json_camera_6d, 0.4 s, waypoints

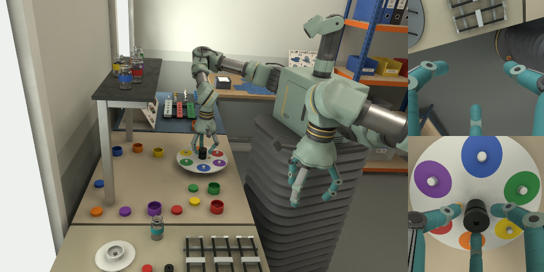R -4 57 1316, -8 89 44, -94 -22 27, 47, tips 0 -32 146, 27 16 146, -27 16 146. L 244 136 736, -7 89 44, -34 -44 83, 85, tips 0 50 147, 44 -25 147, -44 -25 147. Base. Camera 1539, 7 -89 -44
{"right": {"position": [-0.004, 0.057, 1.316], "rotation": [-0.338, 0.390, -0.856, -0.938, -0.218, 0.270], "gripper": 0.047, "thumb": [0.000, -0.032, 0.146], "index": [0.027, 0.016, 0.146], "middle": [-0.027, 0.016, 0.146]}, "left": {"position": [0.244, 0.136, 0.736], "rotation": [-0.938, 0.093, -0.334, -0.340, -0.440, 0.831], "gripper": 0.085, "thumb": [0.000, 0.050, 0.147], "index": [0.044, -0.025, 0.147], "middle": [-0.044, -0.025, 0.147]}, "base": [0.000, 0.000, 0.000]}

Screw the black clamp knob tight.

{"right": {"position": [-0.005, 0.057, 1.316], "rotation": [0.653, 0.380, -0.655, -0.753, 0.237, -0.614], "gripper": 0.047, "thumb": [0.000, -0.032, 0.146], "index": [0.028, 0.015, 0.146], "middle": [-0.026, 0.016, 0.146]}, "left": {"position": [0.244, 0.136, 0.736], "rotation": [-0.938, 0.093, -0.334, -0.340, -0.440, 0.831], "gripper": 0.085, "thumb": [0.000, 0.051, 0.146], "index": [0.044, -0.026, 0.146], "middle": [-0.044, -0.026, 0.146]}, "base": [0.000, 0.000, 0.000]}
